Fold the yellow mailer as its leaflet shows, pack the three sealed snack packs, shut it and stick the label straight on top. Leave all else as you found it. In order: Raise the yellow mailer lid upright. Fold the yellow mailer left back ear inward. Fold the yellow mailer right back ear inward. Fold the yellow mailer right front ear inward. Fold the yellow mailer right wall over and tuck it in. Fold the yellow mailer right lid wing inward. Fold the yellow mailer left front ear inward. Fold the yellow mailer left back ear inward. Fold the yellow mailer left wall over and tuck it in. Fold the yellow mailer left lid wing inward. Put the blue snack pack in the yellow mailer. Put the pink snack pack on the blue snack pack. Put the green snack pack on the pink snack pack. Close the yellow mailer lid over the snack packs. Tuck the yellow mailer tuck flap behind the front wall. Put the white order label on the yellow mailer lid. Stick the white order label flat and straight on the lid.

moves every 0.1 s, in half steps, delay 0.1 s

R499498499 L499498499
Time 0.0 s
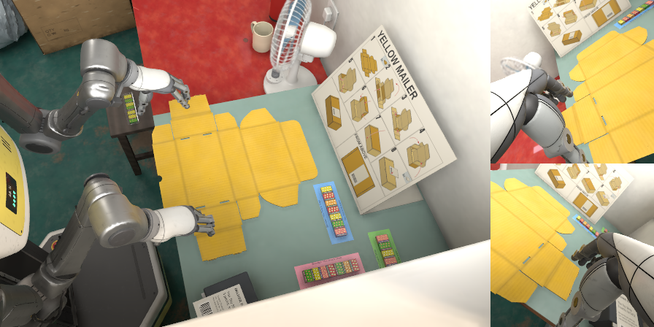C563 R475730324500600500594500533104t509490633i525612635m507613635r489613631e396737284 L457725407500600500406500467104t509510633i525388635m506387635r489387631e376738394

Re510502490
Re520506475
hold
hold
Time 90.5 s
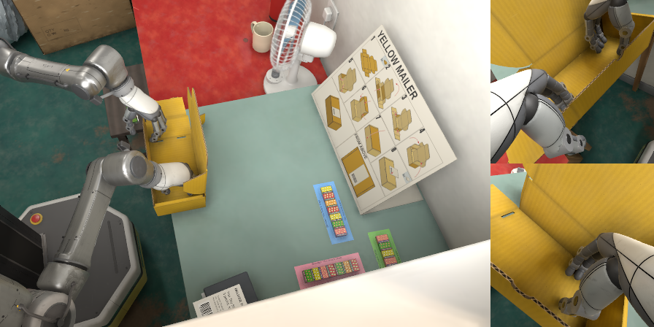C563 R466756363495600498593506535037t514523634i525574635m506578635r489579631e414705272 L440753403481596480402484516042t514479634i525421635m506420635r488419632e339710435

Ri500506501
Ri500507501m501503501
Ri500507501
Ri500507501 Lm500501500r500502500
R500508497i500507501 L500498506505498491500t500499500
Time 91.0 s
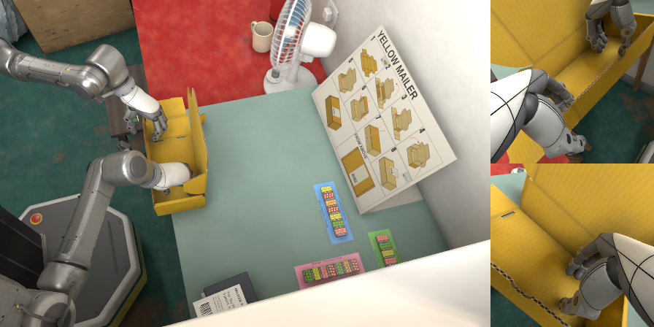C563 R466756363495600498593506535038t514523634i525576635m507578635r489579631e414705272 L440753404481596480403484516042t514479634i525420635m506420635r488419632e340710436

R500514497i500508501m500503501 L499496513512496478500t500494499i500502500m500502499
R499520499 L499494516517494470500t500499500i500501500m500501500
R497526497i501510502 L501494517517494467500t500497500i500501500m500502500
R498526496i501511502 L501496517517494467500t500502500m500499500r500499500
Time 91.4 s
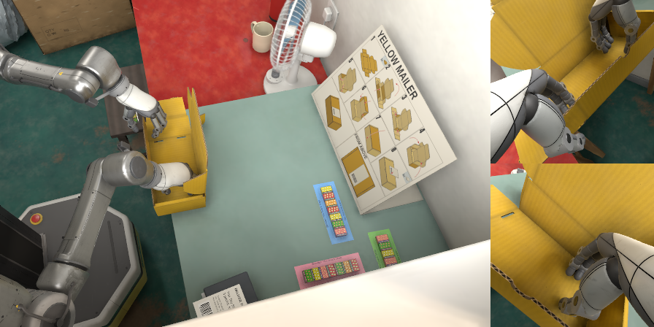C563 R466756363496600499593505535037t514523634i524575634m506577634r489579631e414705272 L440752406495599487401496512038t514475634i525421635m506421635r488421632e334710433

Ri501512502m501505502 L502496518516494468500t500501500m500499500r500500499
Ri501513503m500506503 L523496516512494475500m500499500
Ri501514503 L554496512505494483500
Ri502515503m500507503 L572498499499494486500
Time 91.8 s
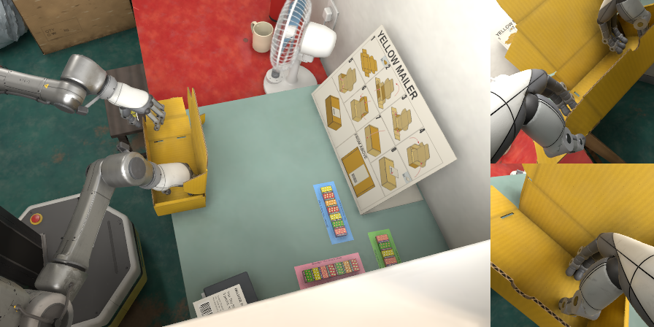C563 R467756363497600499594503535036t514523634i524574634m506577634r489579631e413705272 L443751410517599498402517509039t514477634i525421635m506421635r488421631e325710427

R498526496i502516502 L573496480499492486500e548512460
Ri502517502m501508503 L559498460500498489500e545508481
Ri502518502 L543498445500510494500t500498500e541504503
Ri502518502 L526502445502518507500e546500521
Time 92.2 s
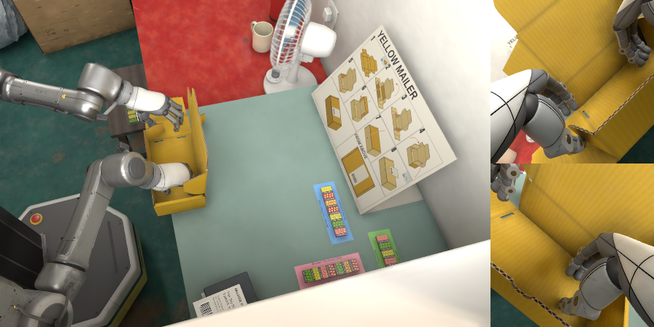C563 R467756363497600499594503535036t514523634i524574634m506577634r489579631e413705272 L457750407526597499404526505042t514479634i525421635m506421635r488421631e335712422

Ri502519502m500509503 L514504450503524517500t500497500
Ri502520502 L505506456504526525500
L498506460505522532500
Ri503521502m500509504 L493508463508518535500
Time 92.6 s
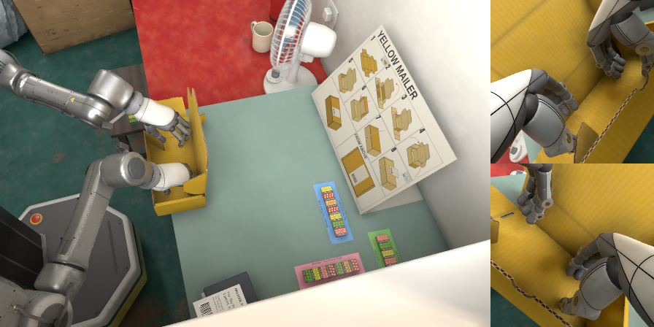C563 R466756363497600499594503535037t514523634i524575635m506577635r489579631e413705272 L461751396516599497404516522039t514477634i525421635m506421635r488421631e346712429

Ri503522502 L489508465510518534500
Rm501510504 L489506474507514525500
Ri503523502 L492502485505508515500
L493502490505504510500
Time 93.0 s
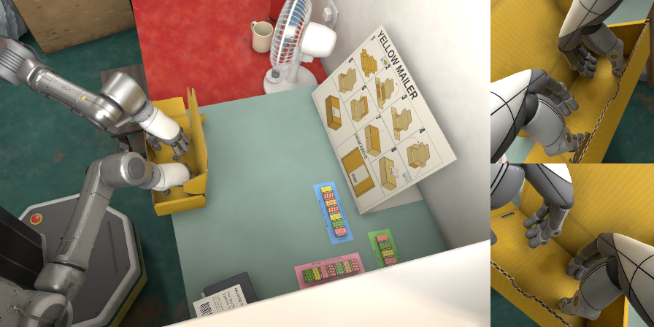C563 R466756363497600499594503535037t514523634i525576635m507577635r489579631e413705272 L457752389493600503406492534038t514476634i525421635m506421635r488421631e359710431

Ri503524502m500511504 L493502493502502507500
Ri503524501 L503498506497498494500t500501500
L518494522492488479500t500502501
Ri503524500 L521492536489482471500
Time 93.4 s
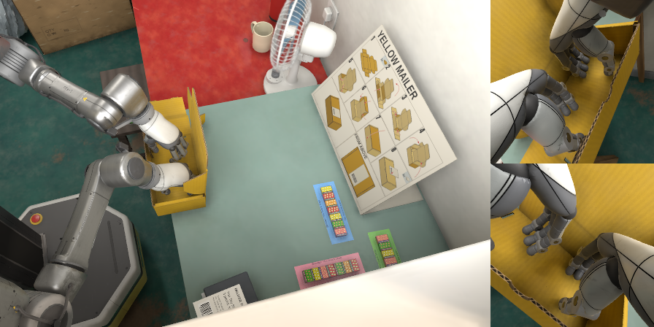C563 R466756363497600499594503535038t514523634i525576636m507578635r489579631e413705272 L456752388490599504407489535038t514476634i525421635m506421635r488421631e360710431

Ri503524500m500511503 L516494539490482466500
L509494541492480468500t500501500
L502496542493478469500
Ri502519501 L496496548496472472500
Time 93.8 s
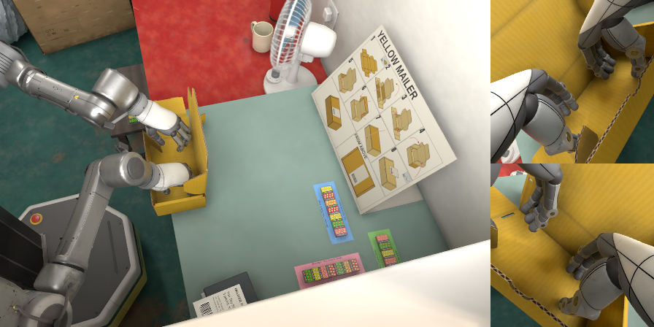C563 R466756363497600499594503535041t514523634i525582635m506578635r489579631e413705272 L460751395512599497403513523040t514477635i525421635m506421635r488421631e348711430

Ri502517501 L491498557498470479500e433508437
Ri501513501 L484500576499476486500e446502469
Ri500506500 L482502595t500499499e463492534
Ri500504500m500507502 L494500595501506501500e489480591
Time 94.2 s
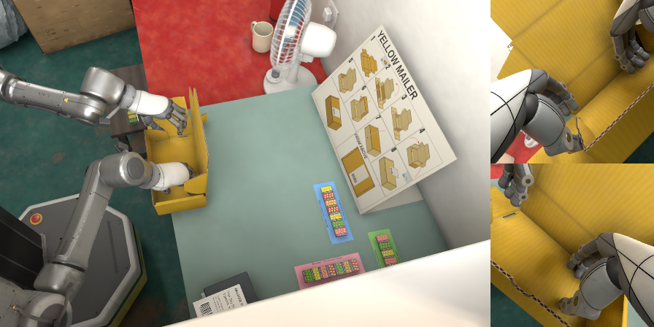C563 R466756363498600500593502535047t514523634i527591637m506582636r489579631e413705272 L458749408528596499404528504040t514478635i525421635m506421635r488421631e335713422

Ri499501500m500506502 L511498579500520506500e520468622
Ri499499500 L528496556500528508500e545458634
Ri499497500m501506502 L534494537502534510500
Ri499495500m501506502 L536494526502538513500
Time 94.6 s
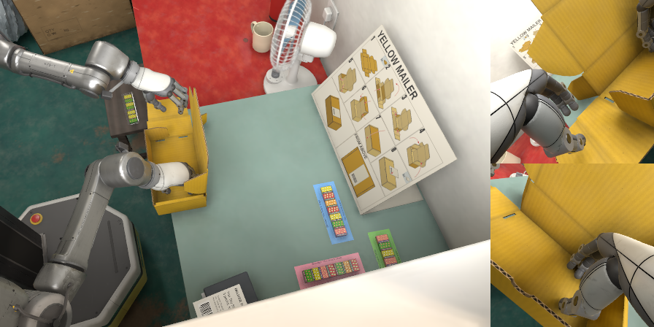C563 R467756364498600500594502535046t514523634i526590636m506581636r489579631e413705272 L459749424525597496405526515039t514477634i525421635m506421635r488421631e337706445

Ri499494500m501506502 L539492523502538513500
Ri498492500 L539492523500538511500
Ri498490500 L539492523500538511500
Ri498489500m501507502 L539494520500538511500
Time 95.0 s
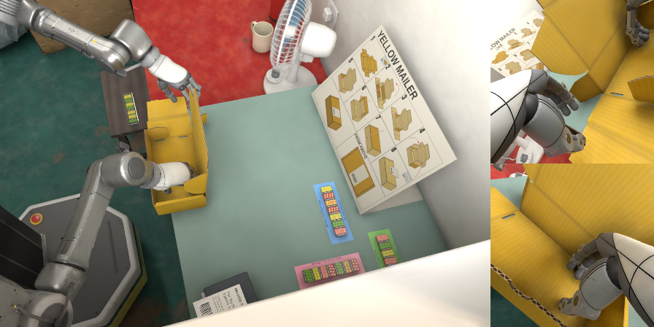C563 R467756364498600500594502535044t514523634i526588636m506579635r489579631e413705272 L467748430516598492411518541039t514477634i525421635m506421635r488421631e354691469

Ri498487499 L540496513500538511500
Ri498486499 L545502504499538510500e601436517
Ri498485499m501506502 L552506494495538509500e604456490
Ri498484498 L555510482493538507500
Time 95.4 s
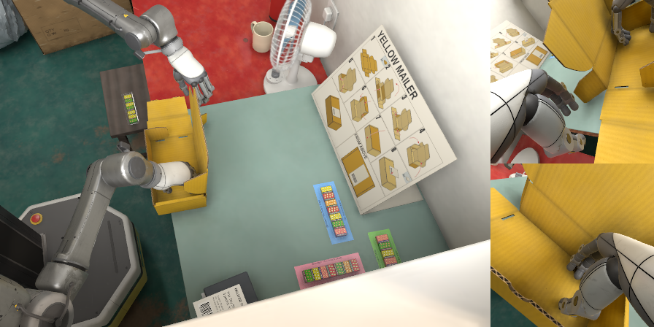C563 R467756364498600500594502535044t514523634i526586636m506579635r489579631e413705272 L475748433506599490425511565039t514477634i525421635m506421635r488421631e375675480

Ri498482498 L550512473492536506500
Ri498481498 L525510452493528505500
Ri498481498 L493504437496516502500
Ri498481497 L469500460497508497500
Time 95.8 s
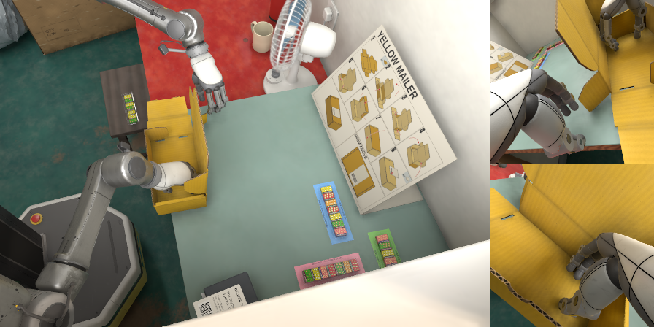C563 R468756364498600500594501535042t514523634i525584636m507578635r489579631e413705272 L484751428498599484443513581039t514477634i525421635m506421635r488421631e393672472

Ri498480497 L453500503494504492500
Ri498480497 L440502529490504488500
Ri500497500 L432504532489504482500
Ri501510502 L428506513492504476500i500502500e411514532
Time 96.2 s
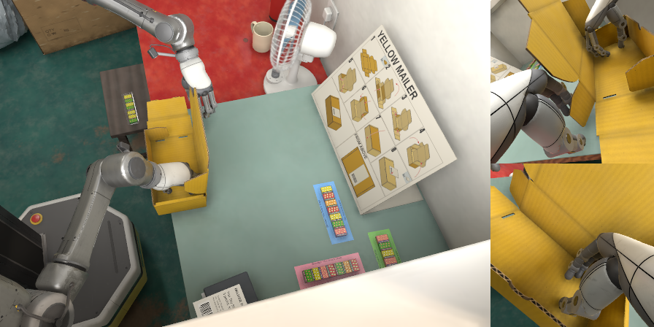C563 R467756364498600499594502535033t514524634i523565633m507581634r489579631e413705272 L475751425503598479447519583040t514477634i525420635m506421635r488421631e384674476

Rt500498500i501514502m499503503 L424508484495504473500e407516523
R494526492i501511501m499503504 L435508459502502483500
Ri501511501 L451506438513502498500
Ri501511502m499501504 L472504422517502508500i501500501
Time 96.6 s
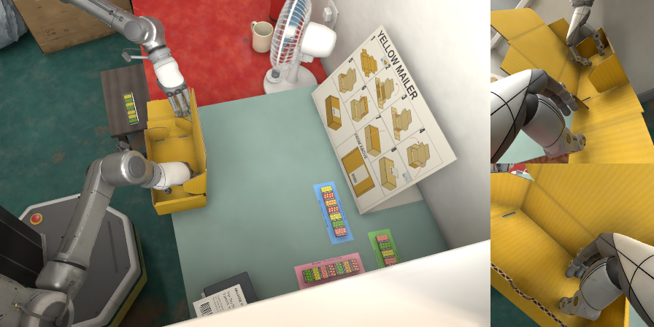C563 R467756364498600499593503535038t514523634i524572634m507582634r489579631e413705272 L461752424518596477453529583039t514477634i524422635m506421635r488421631e366677481

Ri501510502 L490500417516502509500i501499501
Ri501510502m499501504 L505500421513502507500
Ri501510502m499501504 L518498427510502504500
Ri501511502m499501504 L521498448506500503500i500500499r500499501
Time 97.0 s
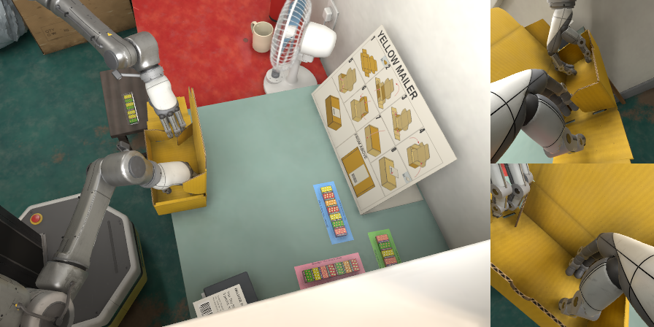C563 R467756364498600499593502536039t514522634i524575635m507581635r489579631e413705273 L458753408513598488453517587039t514477634i525421636m506421635r488422631e369681476

Rm499500504 L517500472
Ri501511501 L511500488501500501500
Ri501511501 L510498493
Rm500500503 L496484510r501499500
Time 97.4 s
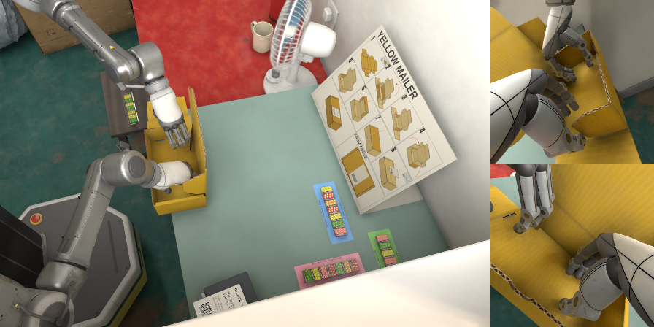C563 R467756364498600499593502536041t514522634i525578635m506580636r489579631e413705273 L461752401511599490453514587039t514477634i525422635m506421635r488421632e374684471

Rm500500503 L477464531497500497500
Rm500500503 L472458553493500496500
L483468569490498496500
Rm499499503 L491484574490498496500r499500500
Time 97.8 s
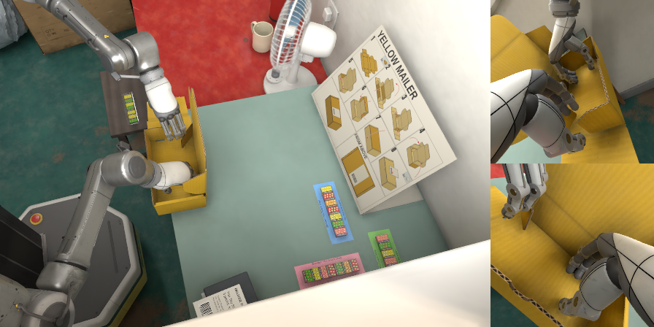C563 R467756364498600499593502536042t514522634i525581636m507580636r489579631e413705272 L458746409513598488453517587039t514477634i525421635m506421635r489420632e367677480

Ri500506501 L496494572490500496500
L498496550494500497500
Rm500498503 L501498520
Ri501506501 L500500500500500500500
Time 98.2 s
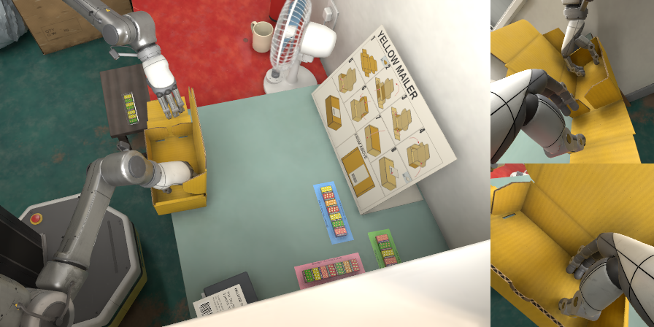C563 R467756364498600499593502536041t514522634i525580636m506580636r489579631e413705272 L457744421516597482453524585039t514477634i525421635m506421635r488420632e364671486

L501498496
Ri500505501m500498502
Lt500502500i500498500m500499500r500499500
L482504499510506495500t499505500i500495500m500495500r500495500
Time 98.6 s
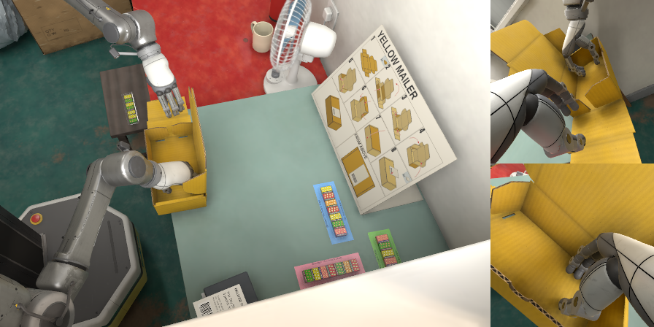C563 R467756364498600499593502536041t514522634i525580636m507579636r489579631e413705272 L457744421516597482453524585039t514477634i525421635m506421635r488420632e364671486

Ri500505500 L455508502521516489500
Ri500505500 L438512502526520486500
L435512505528520485500
Ri500504501 L435516502529520483500
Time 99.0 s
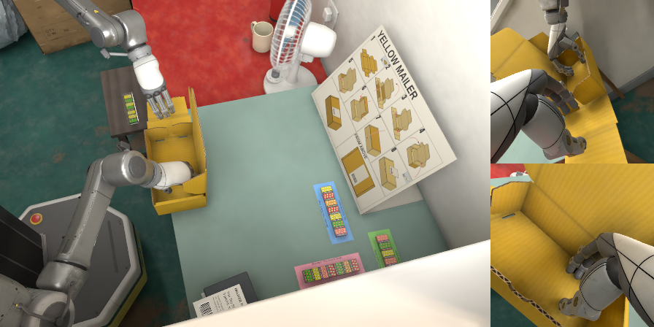C563 R467756364498600499593502536041t514522634i525580635m507579635r489579631e413705272 L449745422521597492463516591048t513481634i525417635m506417635r488416632e358670488

L438520500528518482500
Rm499498502 L437530494520512475500
Ri499503501 L437542491514506467500
L440548488510500463500
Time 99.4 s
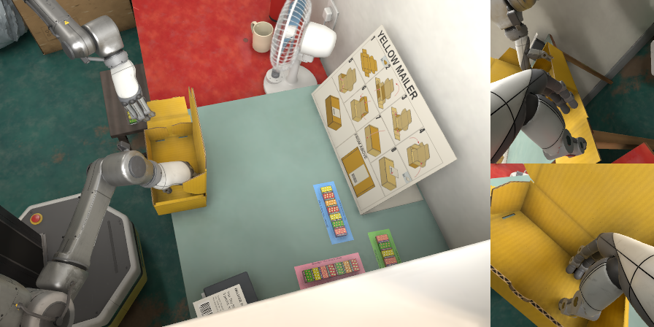C563 R467756364498600499593502536041t514522634i525580635m506579635r489579631e413705272 L434751423538592508476502597049t513482634i525417635m506416635r488416632e338676485

L444552487508500461500
L461570489507500463500
Ri500502500 L486590495507500466500
Rm500497501 L517580502506500473500
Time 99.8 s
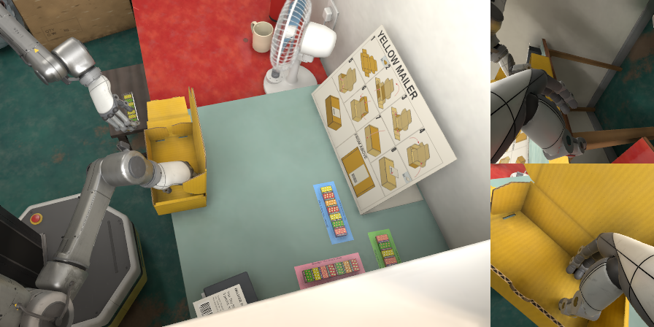C563 R467756364498600499593502536041t514522634i525580636m506580636r489579631e413705272 L425761421559580512477502597049t513482634i525417635m506416635r488416632e322684474

L543554507504500484500
Ri500501501 L547526508
Rm500497501 L533508506501498499500
Ri500501501 L516486509499500499500
